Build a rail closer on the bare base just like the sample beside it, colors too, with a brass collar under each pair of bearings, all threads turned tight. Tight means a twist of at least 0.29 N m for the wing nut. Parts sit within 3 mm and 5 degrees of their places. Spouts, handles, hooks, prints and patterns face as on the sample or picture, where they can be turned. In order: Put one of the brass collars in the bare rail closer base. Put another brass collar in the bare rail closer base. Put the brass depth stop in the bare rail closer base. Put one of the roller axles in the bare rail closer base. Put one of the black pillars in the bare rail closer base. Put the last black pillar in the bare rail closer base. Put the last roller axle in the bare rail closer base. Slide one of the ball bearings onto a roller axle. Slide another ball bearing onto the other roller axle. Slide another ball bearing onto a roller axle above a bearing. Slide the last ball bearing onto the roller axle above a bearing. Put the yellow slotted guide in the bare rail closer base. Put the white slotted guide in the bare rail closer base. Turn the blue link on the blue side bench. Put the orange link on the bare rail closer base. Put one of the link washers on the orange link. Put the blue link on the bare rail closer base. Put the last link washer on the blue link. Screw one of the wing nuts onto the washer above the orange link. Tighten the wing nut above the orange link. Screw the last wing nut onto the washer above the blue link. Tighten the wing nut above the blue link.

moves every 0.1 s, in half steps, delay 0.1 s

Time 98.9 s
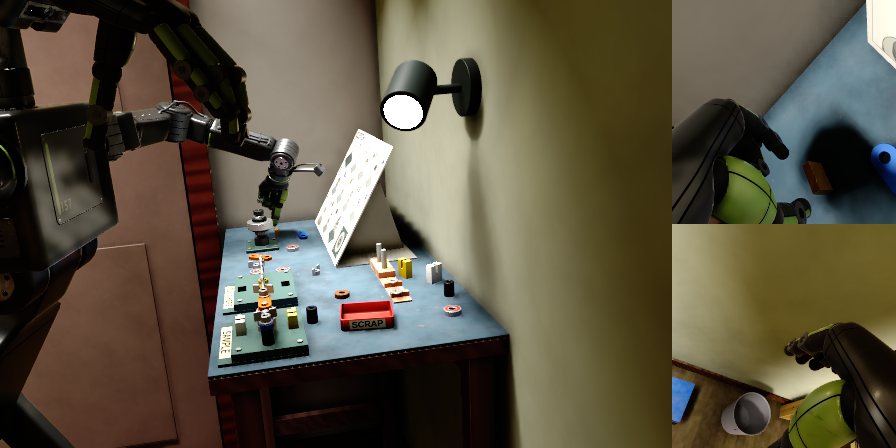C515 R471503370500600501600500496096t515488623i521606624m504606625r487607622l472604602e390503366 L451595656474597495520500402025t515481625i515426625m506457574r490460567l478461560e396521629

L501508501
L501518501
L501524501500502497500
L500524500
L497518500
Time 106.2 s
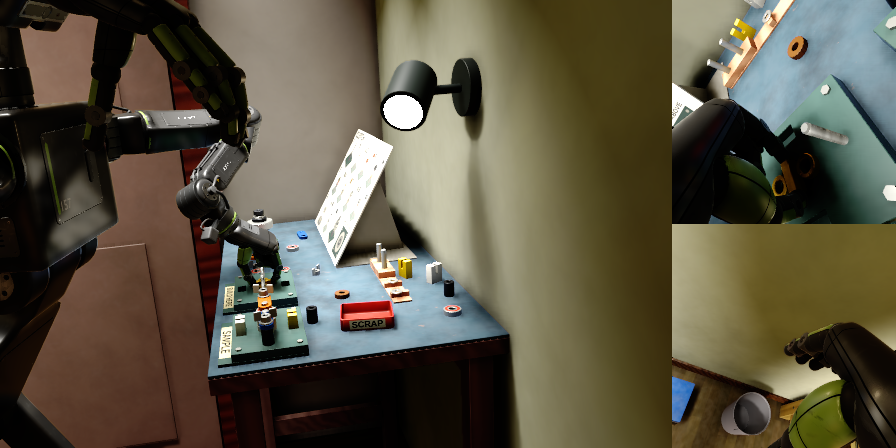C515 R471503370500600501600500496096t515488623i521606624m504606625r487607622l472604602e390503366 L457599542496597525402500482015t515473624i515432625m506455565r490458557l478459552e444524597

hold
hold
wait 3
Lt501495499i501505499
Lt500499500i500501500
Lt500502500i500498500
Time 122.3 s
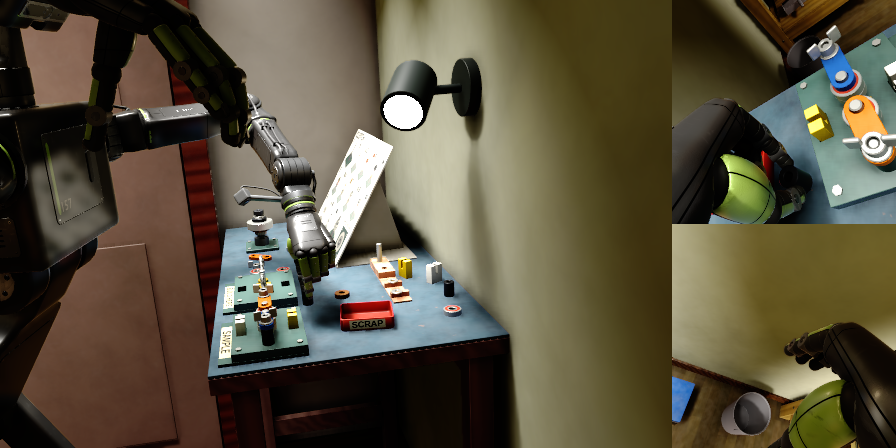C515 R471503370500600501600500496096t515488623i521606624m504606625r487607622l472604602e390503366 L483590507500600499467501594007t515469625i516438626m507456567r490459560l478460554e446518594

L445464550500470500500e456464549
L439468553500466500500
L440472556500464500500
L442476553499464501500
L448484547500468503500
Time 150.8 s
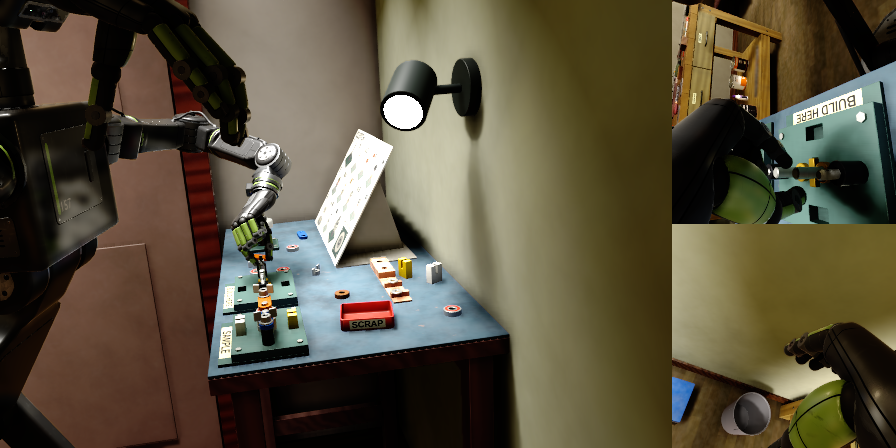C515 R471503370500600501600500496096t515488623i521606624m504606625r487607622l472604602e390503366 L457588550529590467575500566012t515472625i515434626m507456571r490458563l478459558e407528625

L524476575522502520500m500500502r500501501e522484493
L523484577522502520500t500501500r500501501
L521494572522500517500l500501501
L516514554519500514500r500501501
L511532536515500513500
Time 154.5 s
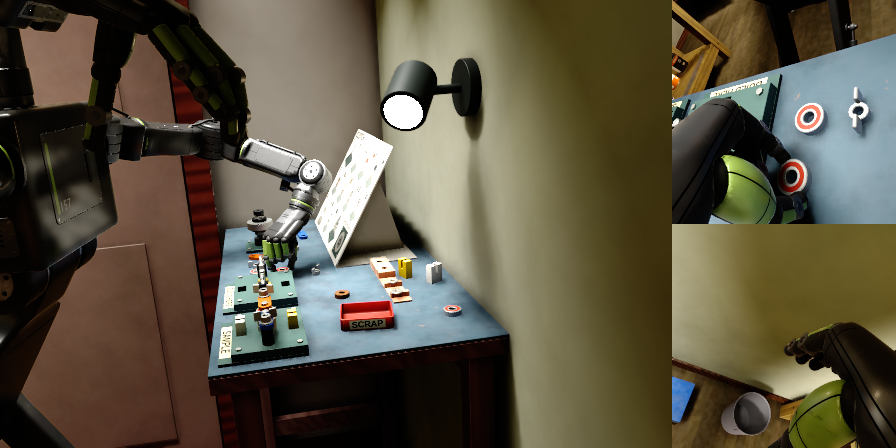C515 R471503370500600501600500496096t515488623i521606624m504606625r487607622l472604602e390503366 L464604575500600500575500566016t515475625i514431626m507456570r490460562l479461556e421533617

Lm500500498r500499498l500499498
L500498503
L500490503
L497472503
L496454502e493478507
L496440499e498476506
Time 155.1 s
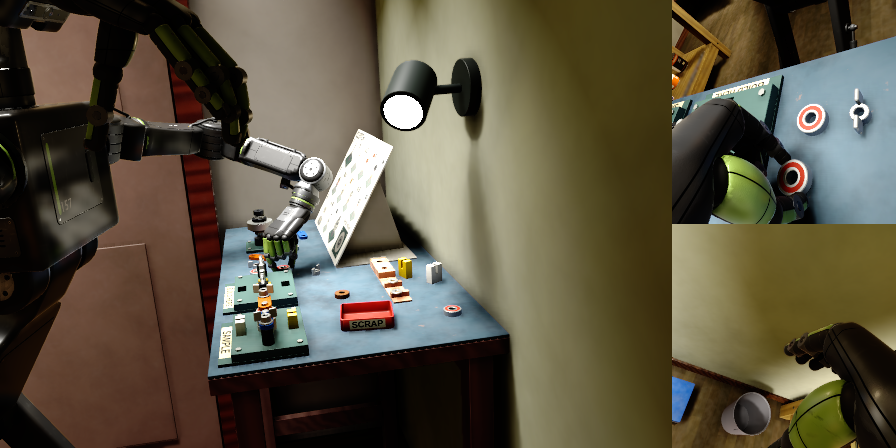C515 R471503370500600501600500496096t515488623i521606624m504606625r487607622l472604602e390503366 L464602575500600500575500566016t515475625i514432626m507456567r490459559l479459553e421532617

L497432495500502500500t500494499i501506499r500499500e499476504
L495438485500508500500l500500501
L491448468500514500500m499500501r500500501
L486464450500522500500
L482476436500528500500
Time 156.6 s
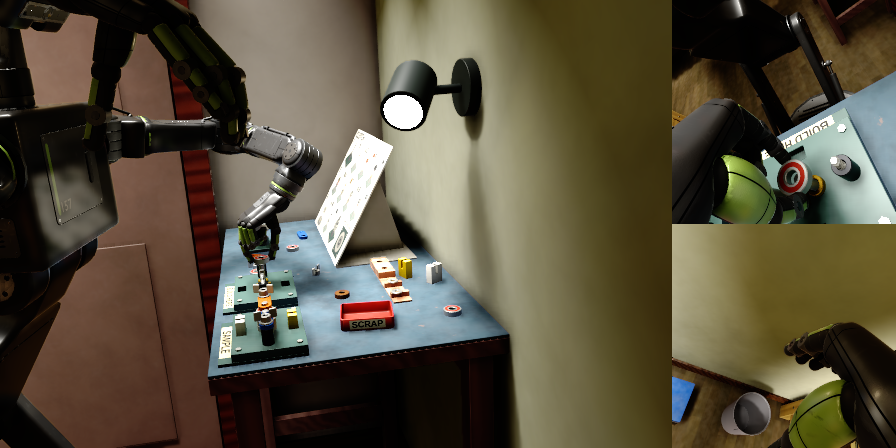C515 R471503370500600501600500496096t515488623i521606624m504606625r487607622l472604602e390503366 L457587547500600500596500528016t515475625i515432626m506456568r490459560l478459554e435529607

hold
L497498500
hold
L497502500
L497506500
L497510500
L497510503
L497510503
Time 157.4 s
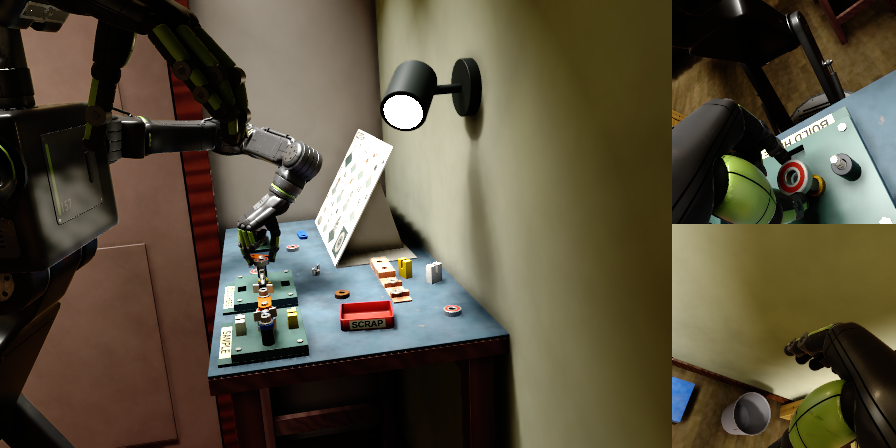C515 R471503370500600501600500496096t515488623i521606624m504606625r487607622l472604602e390503366 L457589546500600500596500529016t515475625i515432626m506456568r490459560l478459554e435530606

L499510501
L499510501
L499508501
L499508501
L499508501
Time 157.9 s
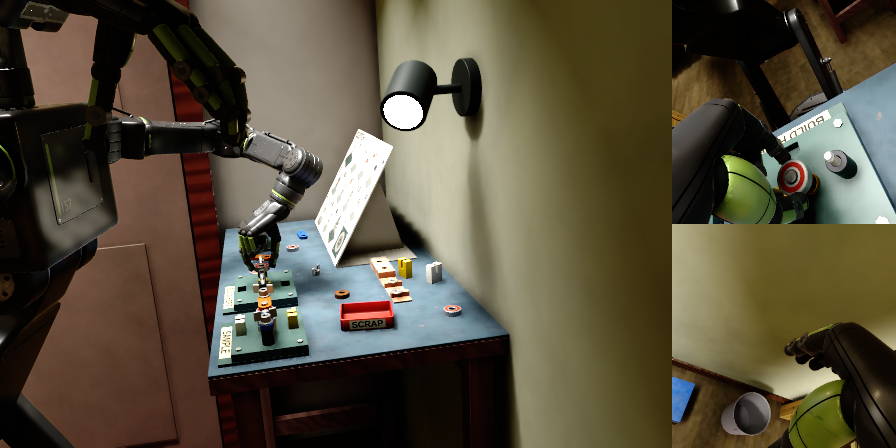C515 R471503370500600501600500496096t515488623i521606624m504606625r487607622l472604602e390503366 L457592546500600500596500529016t515475625i515432626m506456568r490459560l478459554e435531606

L497510503
L497510503
L497510503
L499508501t501494498
L499508501
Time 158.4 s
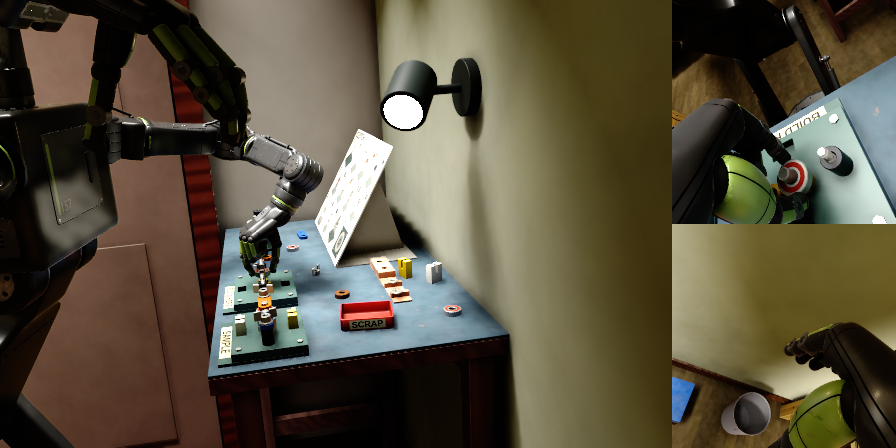C515 R471503370500600501600500496096t515488623i521606624m504606625r487607622l472604602e390503366 L457595547500600500596500529016t515475625i515432626m506456568r490459560l478459554e435532606

L499510501
L499508501
hold
hold
Lt500496499i500505499
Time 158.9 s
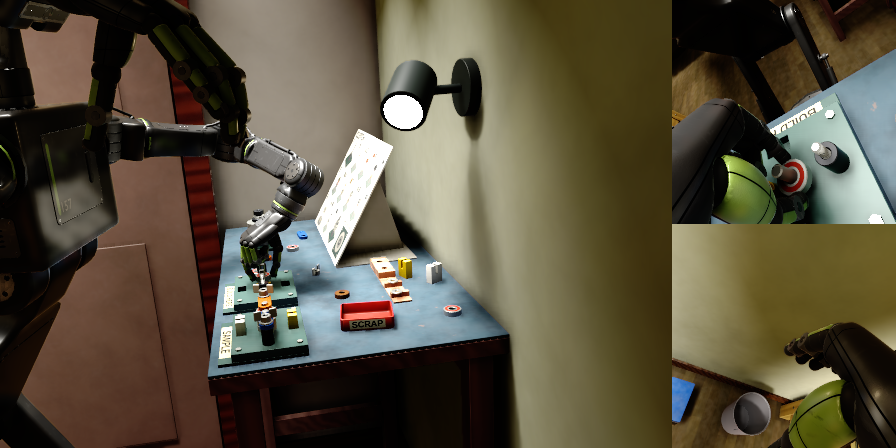C515 R471503370500600501600500496096t515488623i521606624m504606625r487607622l472604602e390503366 L457597546500600500596500529016t515475624i515432626m506456568r490459560l478459554e435533605

Lt500498500i500502500
Lt500501500i500499500
Lt500503500i500497500
Lt500505500i500495500
Lt500505500i500494499m500500502r500500502l500500502
Lt500502500i500497499r500501503
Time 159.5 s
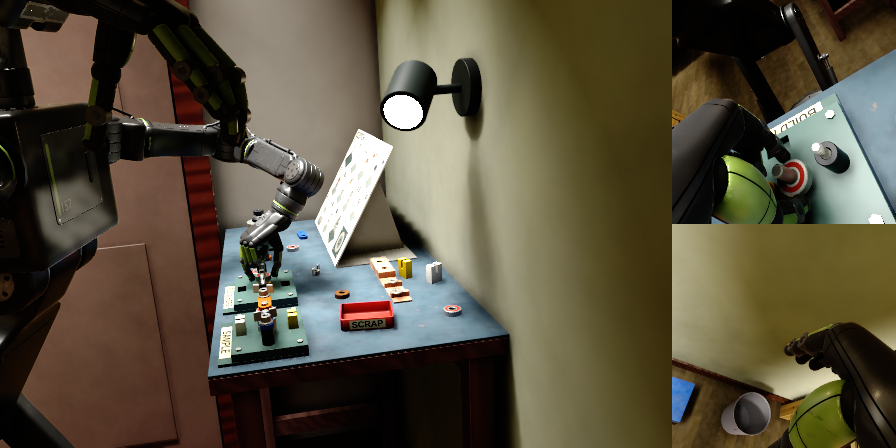C515 R471503370500600501600500496096t515488623i521606624m504606625r487607622l472604602e390503366 L457597546500600500596500529021t515478624i515428626m506456568r490459560l478459554e435533605

Lm500500502r500502503
Lt500499500i500501500m500500505r500501503l500500502
L497490503
L496480504t500502500i500499500m500500502
L493472517t500502500m500500501r500499501l501502502
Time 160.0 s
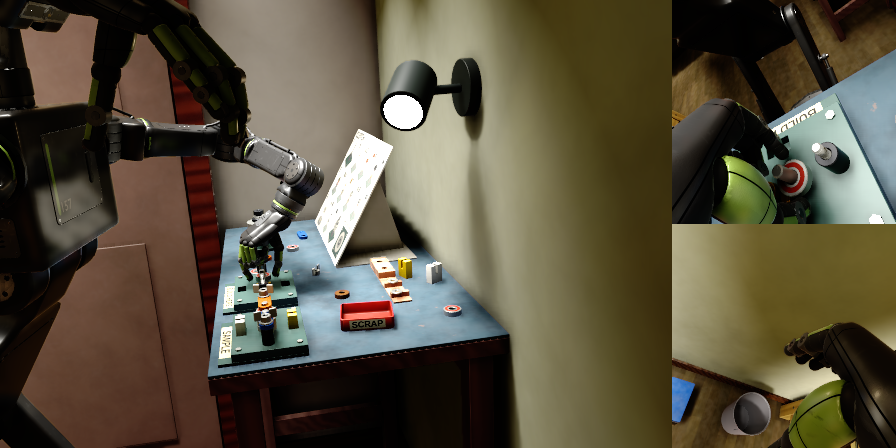C515 R471503370500600501600500496096t515488623i521606624m504606625r487607622l472604602e390503366 L457596547500600500596500529024t515480624i515426625m506456573r490460565l478459557e435533606

L488470535
L482474556l500501501e467476535
L476482575r500500501
L473494585
L473504585
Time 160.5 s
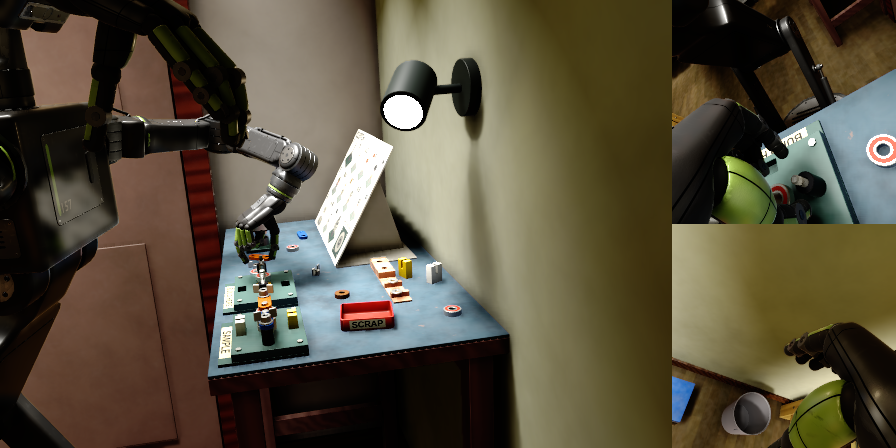C515 R471503370500600501600500496096t515488623i521606624m504606625r487607622l472604602e390504366 L453590558501600500596499529026t515482624i515424625m506456574r490460566l478461559e427528614

L477516571
L485528551
L490532526
L496530510
L499516501
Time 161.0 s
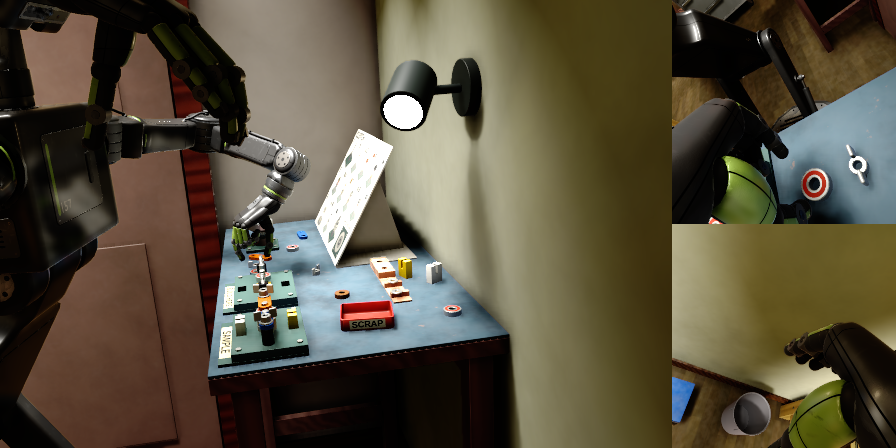C515 R471503370500600501600500496096t515488623i521606624m504606625r487607622l472604602e390503366 L449595574501600500596499529026t515482624i515424625m506456574r490460566l478461559e416529620

L497504500
L497498500500500500500
hold
L499500501
L499504501
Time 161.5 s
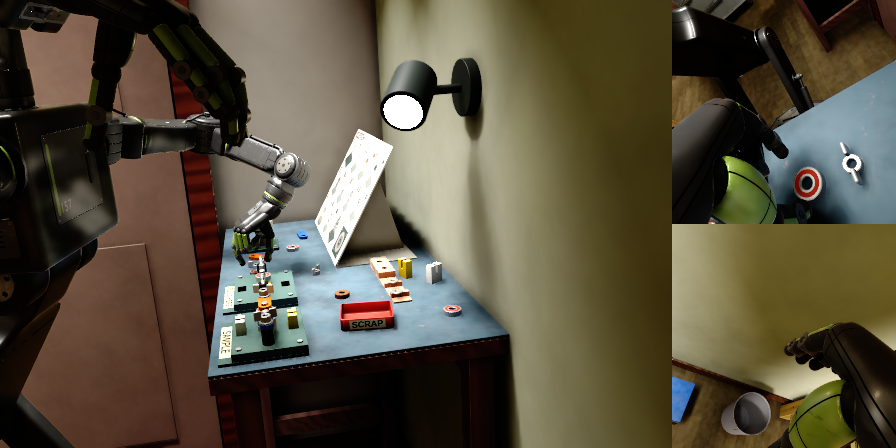C515 R471503370500600501600500496096t515488623i521606624m504606625r487607622l472604602e390504366 L449598574500600500596500529026t515482624i515424625m506456574r490460566l478461559e417529620

L499510501
L499520504
L499526504
L497524503
L497518500
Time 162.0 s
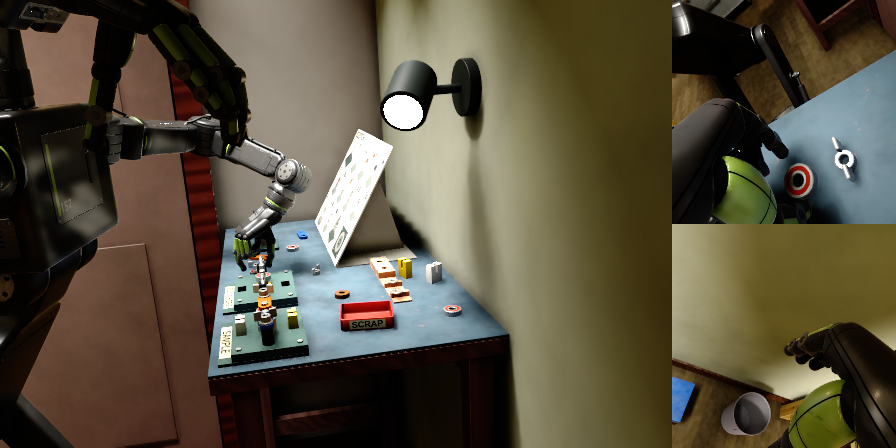C515 R471503370500600501600500496096t515488623i521606624m504606625r487607622l472604602e390504366 L449602575500600500596500529026t515482624i515424625m506456574r490460566l478461559e417531620

L499510501500500500500
hold
hold
Lt500495500i500505500
hold
hold
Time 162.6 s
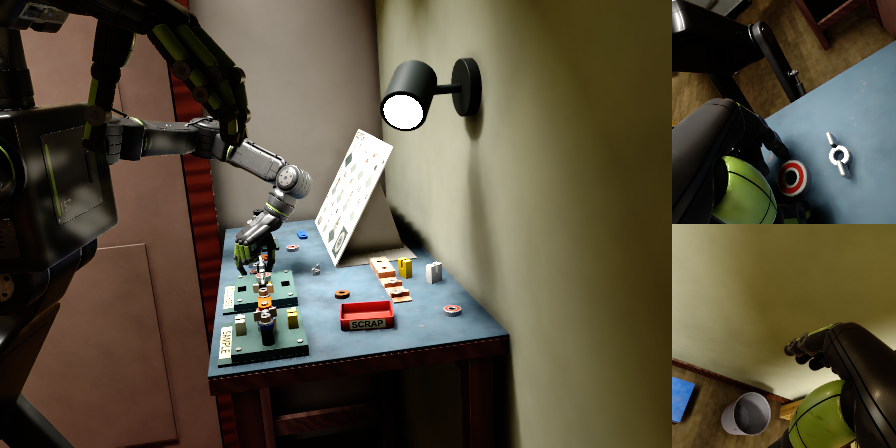C515 R471503370500600501600500496096t515488623i521606624m504606625r487607622l472604602e390504366 L449604575500600500596500529026t515481624i515424625m506456574r490460566l478461559e418532619

Lt500496500i500506500
Lt500496500
Lt500496500i500506500
Lt500496500i501507500
Lt500496500i501507500
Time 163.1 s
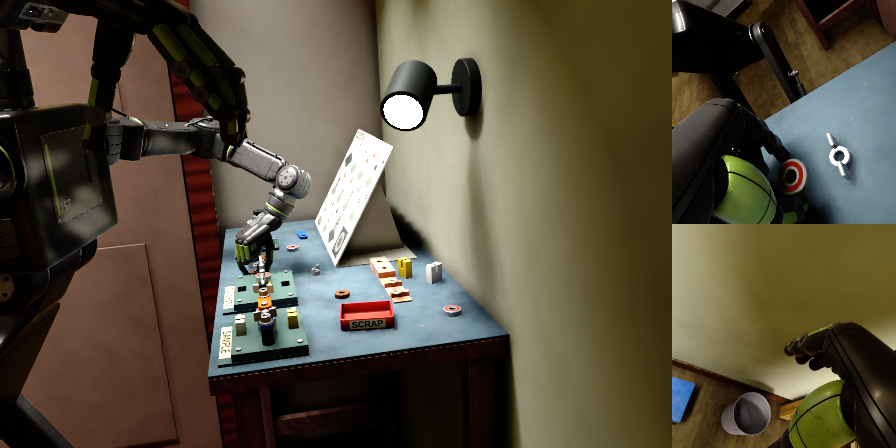C515 R471503370500600501600500496096t515488623i521606624m504606625r487607622l472604602e390504366 L448604575500600500596500529018t515475624i515429626m506456574r490460566l478461559e418532619

Lt499500500i501504499
Lt500496499i501508498m500500499r500500499l501500500
Lt501495499i501509498m500500497r500500497l501499497
Lt501494499
Lm500500497r500500497
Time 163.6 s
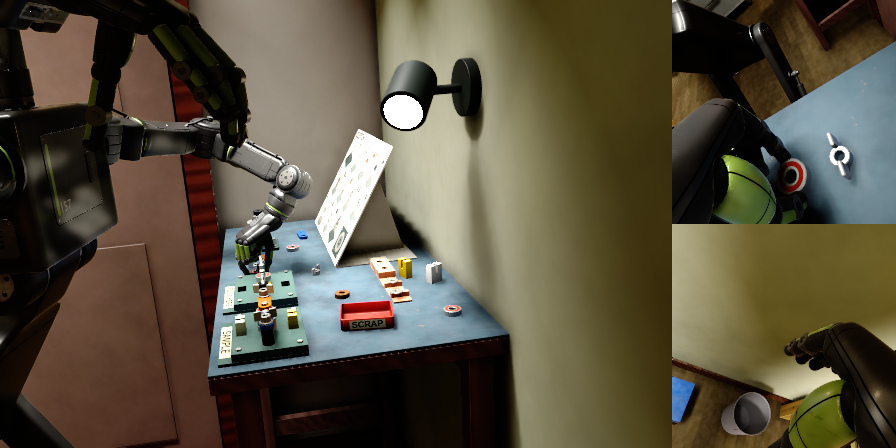C515 R471503370500600501600500496096t515488623i521606624m504606625r487607622l472604602e390503366 L449604575500600500596500529016t515474624i515431626m506456573r490460565l479461558e418532619

Lm500500497r500500497l500500498
Lm500500497l500500498
L499500501
L499492501m500500498r499499498l500499498
L499480501
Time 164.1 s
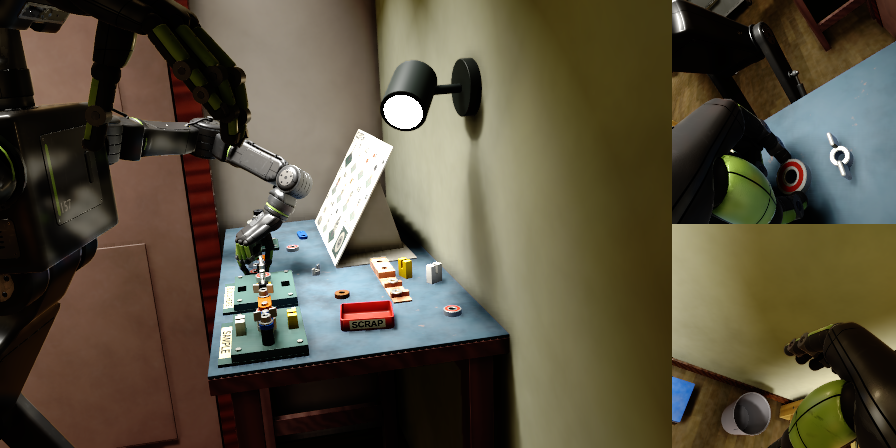C515 R471503370500600501600500496096t515488623i521606624m504606625r487607622l472604602e390503366 L449604575500600500596500529015t515474625i515432626m506456568r491460561l479460555e418532619

L497460503e496480504
L499444501
L500436494
L502434486500502500500
L508444464500506500500
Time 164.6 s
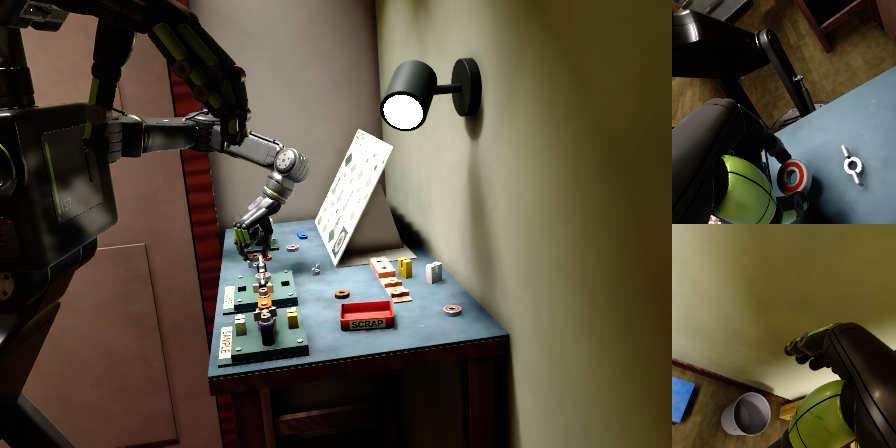C515 R471503370500600501600500496096t515488623i521606624m504606625r487607622l472604602e390503366 L449593574500600500596500529015t515475625i515432626m506456567r490459560l478459553e416528621

L514458443500508500500
L519474424500510500500
L524482409500512500500e575498446
L524488404500514500500
L521492407500514500500
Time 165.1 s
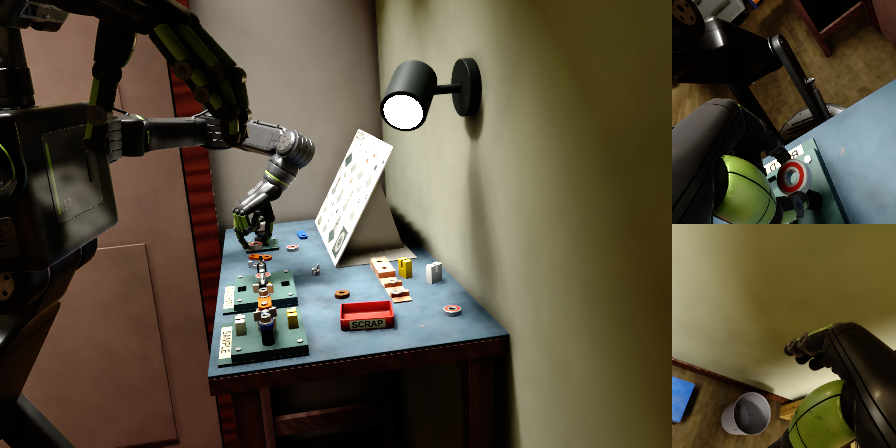C515 R471503370500600501600500496096t515488623i521606624m504606625r487607622l472604602e390503366 L453583557500600500598500521015t515475625i515432626m506456567r490459560l478459553e429526612

L518504422500510500500
L515514441499508499500
L508520464
L502522486499502499500
L499514499
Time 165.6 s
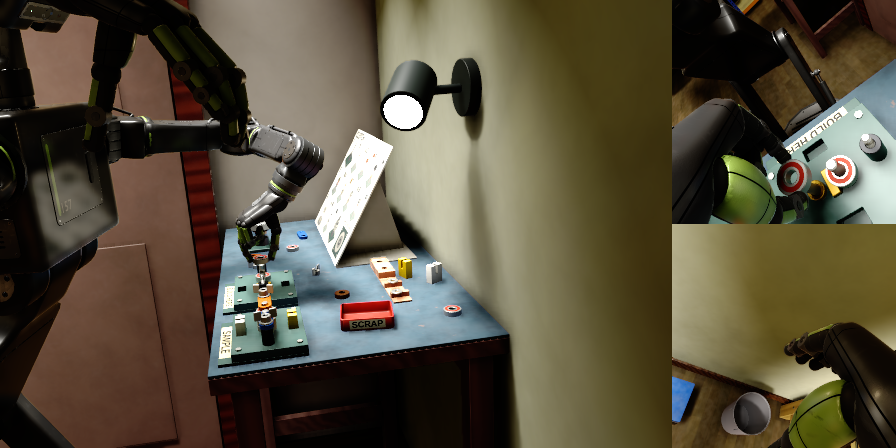C515 R471503370500600501600500496096t515488623i521606624m504606625r487607622l472604602e390504366 L458585538500600500599500512015t515475625i515432626m506456567r490459560l478459553e442529598

L499504501
hold
hold
hold
hold
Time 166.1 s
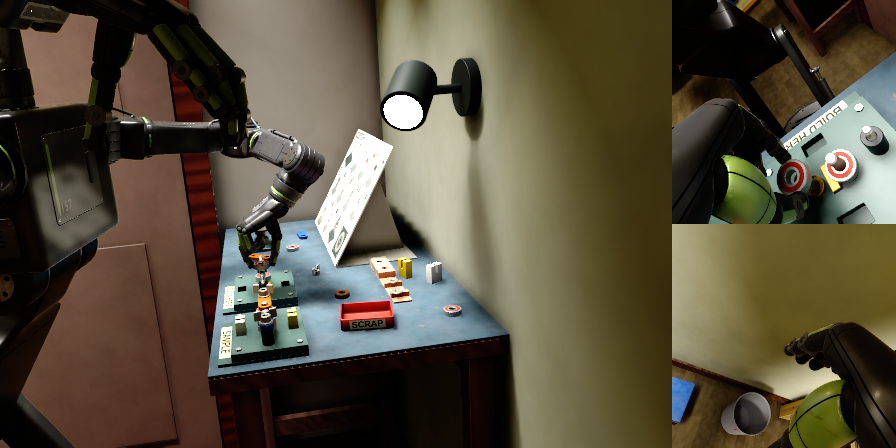C515 R471503370500600501600500496096t515488623i521606624m504606625r487607622l472604602e390504366 L458587537500600500599500511015t515475625i515432626m506456567r490459560l478459553e443530597

L499500501t502494499i500506499r500499499
L499504501
L497508500
L497510500t501493498
L499510501
L499508501
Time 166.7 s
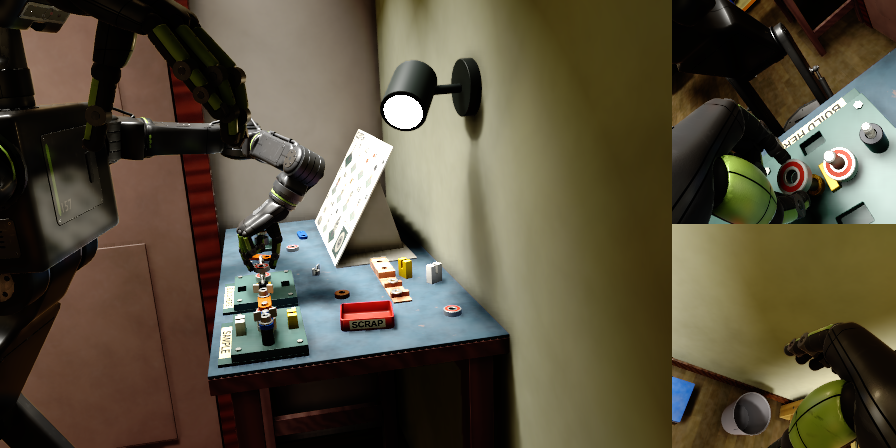C515 R471503370500600501600500496096t515488623i521606624m504606625r487607622l472604602e390504366 L458589537500600500599500511015t517475625i515432626m506456567r490458559l478459553e443531597

L497508503t499494499
L497510503
L497510503
L499510501
L499508501e503496497
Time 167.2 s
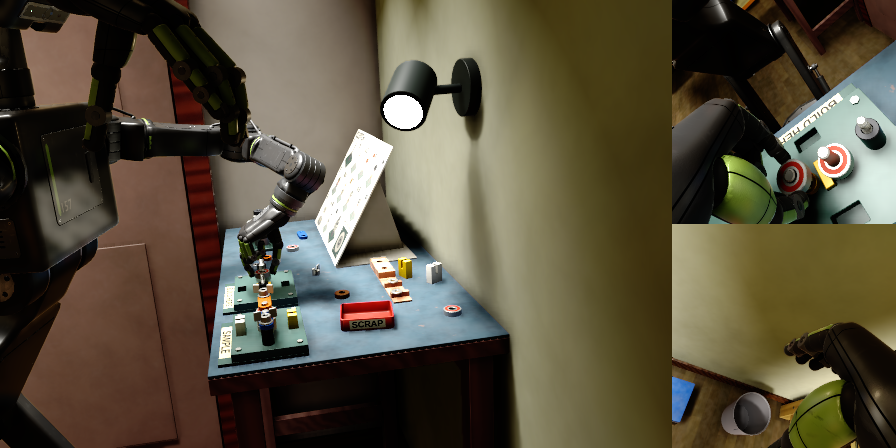C515 R471503370500600501600500496096t515488623i521606624m504606625r487607622l472604602e390504366 L458592537500600500599500511015t516474624i515432626m506456567r490458559l478459553e443533597

L499508501
L499508501
L497510503
L497510503
L499510501
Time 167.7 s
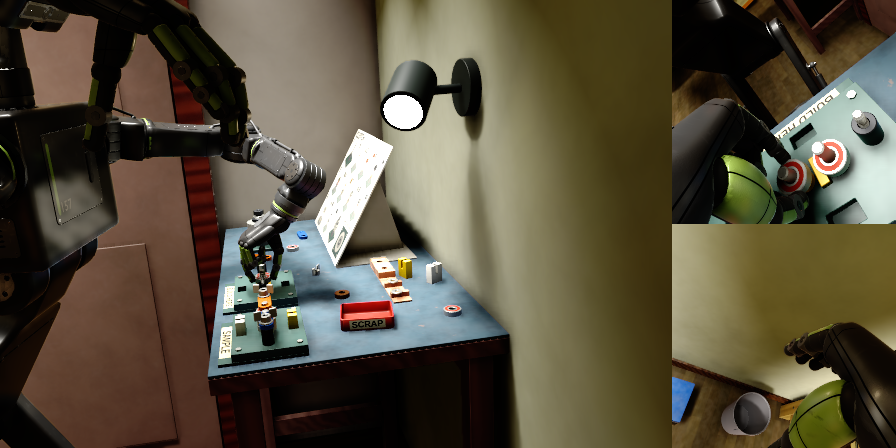C515 R471503370500600501600500496096t515488623i521606624m504606625r487607622l472604602e390503366 L458595537500600500599500511015t516474624i515432626m506456567r490458559l478459553e443533596

L499508501
hold
hold
hold
hold
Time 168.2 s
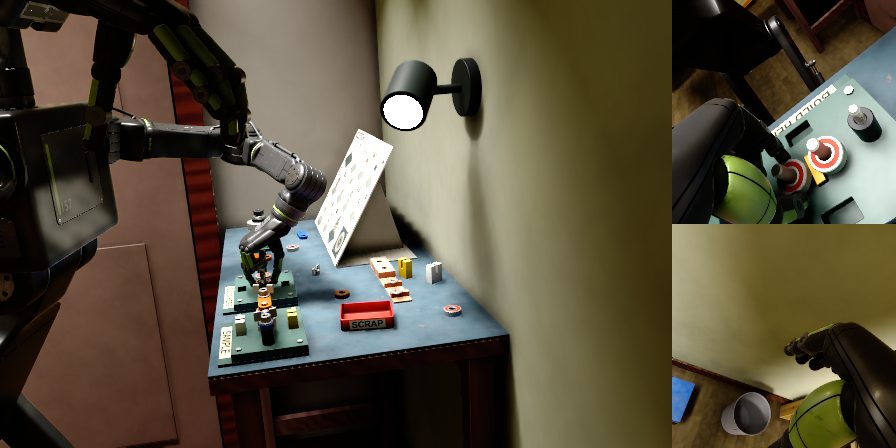C515 R471503370500600501600500496096t515488623i521606624m504606625r487607622l472604602e390503366 L458597537500600500599500511015t516474624i515432626m506456567r490458559l478459553e443534596

Lt500495499i501505499
Lt500498500i500502500
Lt500501500i500499500
Lt500503500i500497500
Lt500505500i500495500
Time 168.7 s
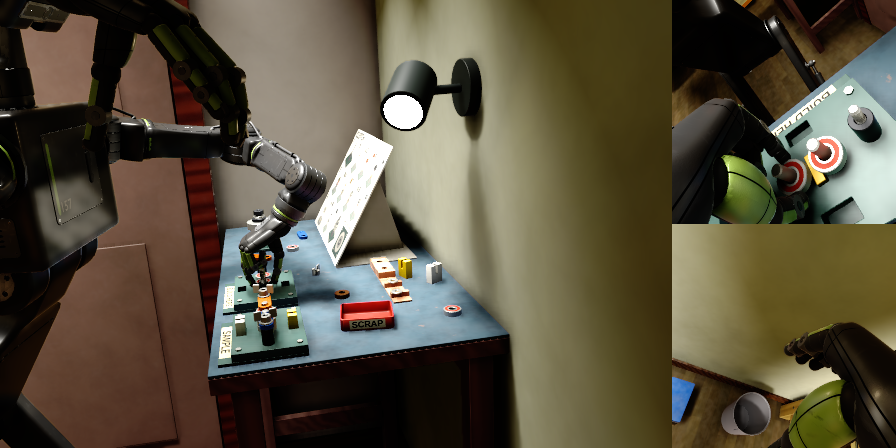C515 R471503370500600501600500496096t515488623i521606624m504606625r487607622l472604602e390503366 L458597537500600500599499511017t516475625i515431626m506456567r490458559l478459553e443534596

Lt500506500i500495500m500500502r500501503l500500502
Lt499503500i500497499m500500505r500501505l500500503
Li500500499m500500506l501502505
Lm500500505r500500504l501502503
L499490501t500499500l501501503
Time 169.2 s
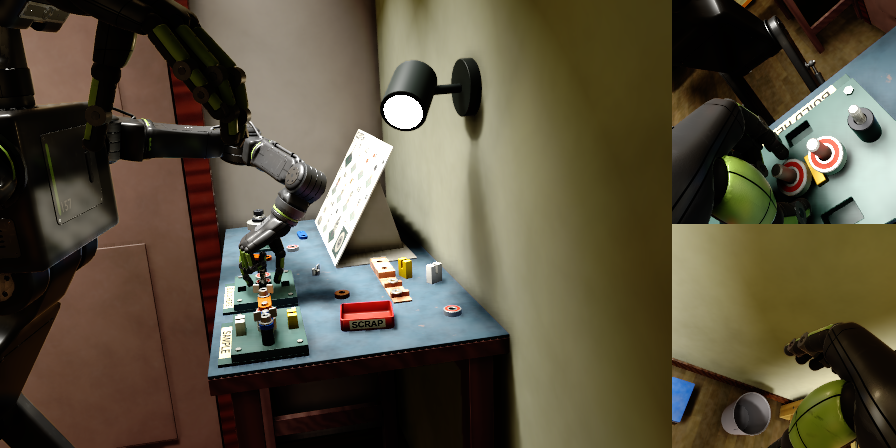C515 R471503370500600501600500496096t515488623i521606624m504606625r487607622l472604602e390503366 L458597537501600500599499511024t515481625i515426625m506457571r490459563l478460556e443534596

L499478501t500501500i500499500r500500502
L497460503
L497446503
L499442513500496500500
L500450527500490500500
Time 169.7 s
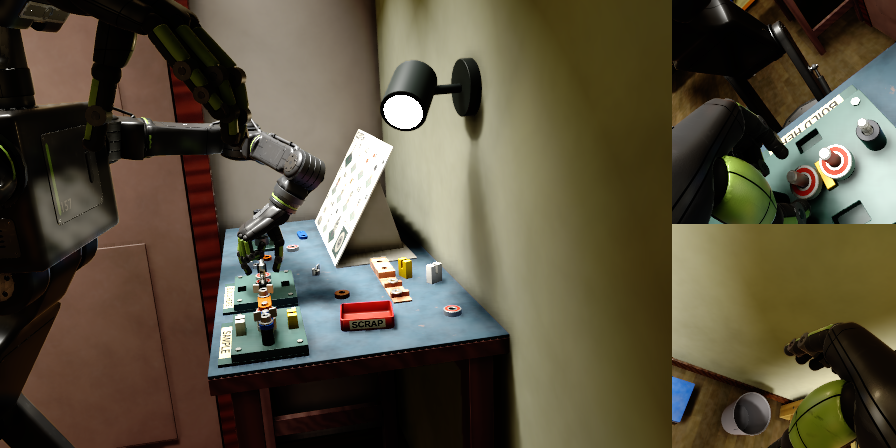C515 R471503370500600501600500496096t515488623i521606624m504606625r487607622l472604602e390503366 L458589537501600500599499511025t515481625i515425625m506457574r490459566l479461559e443531597

L503466548500484500500
L503484566499476501500e463484545
L506500583499470501500
L507510592500466500500
L506516596500464500500
